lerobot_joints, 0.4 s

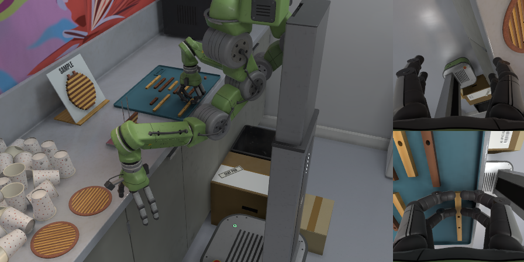R joints -5 -46 76 75 131 133 -44, 378 -169 10, 0 1 -100, -100 0 0, 7, tips 18 -12 130, 18 11 130, -18 11 131, -18 -12 131. L joints 62 -29 74 66 123 144 -149, 251 517 43, 0 0 -100, 87 -50 0, 126, tips 18 74 147, 18 -74 147, -18 -74 147, -18 74 147. Torso joints 775. Base. Camera -308 1288 940, 34 -75 -56, -92 -40 -3
{"right_j1.pos": -5.0, "right_j2.pos": -46.0, "right_j3.pos": 76.0, "right_j4.pos": 75.2, "right_j5.pos": 131.3, "right_j6.pos": 133.1, "right_j7.pos": -43.9, "right_grip.pos": 5, "right_thumb_x.pos": 18.4, "right_thumb_y.pos": -11.8, "right_thumb_z.pos": 130.0, "right_index_x.pos": 18.4, "right_index_y.pos": 10.7, "right_index_z.pos": 130.3, "right_middle_x.pos": -18.4, "right_middle_y.pos": 10.9, "right_middle_z.pos": 130.7, "right_ring_x.pos": -18.4, "right_ring_y.pos": -11.7, "right_ring_z.pos": 130.9, "left_j1.pos": 62.0, "left_j2.pos": -28.6, "left_j3.pos": 73.7, "left_j4.pos": 65.7, "left_j5.pos": 123.1, "left_j6.pos": 144.1, "left_j7.pos": -148.9, "left_grip.pos": 100, "left_thumb_x.pos": 18.4, "left_thumb_y.pos": 74.0, "left_thumb_z.pos": 146.6, "left_index_x.pos": 18.4, "left_index_y.pos": -74.1, "left_index_z.pos": 146.5, "left_middle_x.pos": -18.4, "left_middle_y.pos": -74.1, "left_middle_z.pos": 146.5, "left_ring_x.pos": -18.4, "left_ring_y.pos": 74.1, "left_ring_z.pos": 146.5, "t1.pos": 774.5, "forward.pos": 0.0, "left.pos": 0.0, "turn_left.pos": 0.0}

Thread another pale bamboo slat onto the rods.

{"right_j1.pos": -10.1, "right_j2.pos": -40.1, "right_j3.pos": 85.8, "right_j4.pos": 65.5, "right_j5.pos": 123.0, "right_j6.pos": 144.5, "right_j7.pos": -47.1, "right_grip.pos": 0, "right_thumb_x.pos": 18.4, "right_thumb_y.pos": -5.3, "right_thumb_z.pos": 126.0, "right_index_x.pos": 18.4, "right_index_y.pos": -0.8, "right_index_z.pos": 123.8, "right_middle_x.pos": -18.4, "right_middle_y.pos": -1.6, "right_middle_z.pos": 123.2, "right_ring_x.pos": -18.4, "right_ring_y.pos": 1.8, "right_ring_z.pos": 123.4, "left_j1.pos": 61.9, "left_j2.pos": -28.5, "left_j3.pos": 73.6, "left_j4.pos": 65.7, "left_j5.pos": 123.1, "left_j6.pos": 144.1, "left_j7.pos": -148.8, "left_grip.pos": 100, "left_thumb_x.pos": 18.4, "left_thumb_y.pos": 74.0, "left_thumb_z.pos": 146.6, "left_index_x.pos": 18.4, "left_index_y.pos": -74.1, "left_index_z.pos": 146.5, "left_middle_x.pos": -18.4, "left_middle_y.pos": -74.1, "left_middle_z.pos": 146.5, "left_ring_x.pos": -18.4, "left_ring_y.pos": 74.1, "left_ring_z.pos": 146.5, "t1.pos": 774.5, "forward.pos": -0.1, "left.pos": 0.0, "turn_left.pos": 0.0}
